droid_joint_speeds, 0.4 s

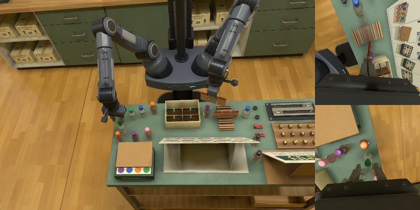R joints 22 23 12 95 -28 61 13, 459 -345 132, 0 0 -100, -19 -98 0, 40. L joints -24 12 -6 115 -21 61 96, 367 154 177, 1 0 -100, 92 -39 1, 2. Torso joints 501. Base. Camera 1120 -7 1255, -55 -10 -83, -3 99 -10

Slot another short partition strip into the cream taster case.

[0.00, 0.00, 0.00, 0.00, 0.00, 0.00, 0.00, 0.63, -0.29, 0.47, 0.37, -0.38, 0.03, 0.11, -0.46, 1.00, 0.000, 0.000, 0.000, 0.000]
